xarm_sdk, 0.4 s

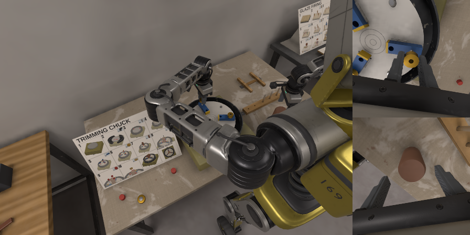R 292 -261 132, 0 0 -100, 87 -49 0, 84. L 485 87 204, 0 1 -100, 100 -6 0, 26. Base. Camera -45 385 895, 57 -16 -80, -42 -90 -12
right.set_servo_cartesian([291.7, -261.2, 132.4, -180.0, -0.1, 60.5])
right.set_gripper_position(648)
left.set_servo_cartesian([484.6, 87.1, 204.2, 179.9, -0.3, 86.5])
left.set_gripper_position(201)
base.move(0.0, 0.0, 0.0)

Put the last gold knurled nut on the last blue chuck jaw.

right.set_servo_cartesian([291.7, -261.3, 132.2, -179.9, -0.1, 60.5])
left.set_servo_cartesian([484.8, 87.2, 196.5, 179.8, -0.4, 86.4])
left.set_gripper_position(0)
base.move(0.2, 0.0, 0.0)
